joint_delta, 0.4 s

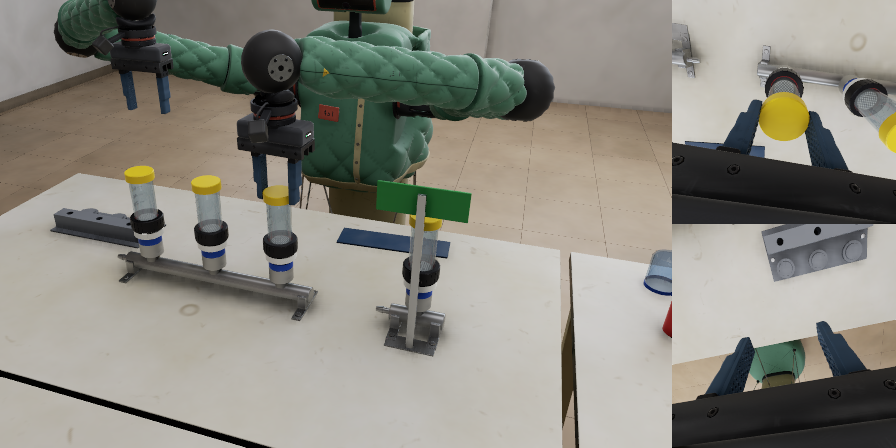R joints 116 49 -89 105 -69 105 -122, 704 -239 261, 0 0 -100, 1 -100 0, 68. L joints 109 29 -92 76 104 -101 44, 899 133 211, 0 0 -100, -8 -100 0, 47. Torso joints 417. Base. Camera 1670 494 612, -83 -28 -48, -33 95 1

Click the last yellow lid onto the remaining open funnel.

L503497503493503493497521 B500500500
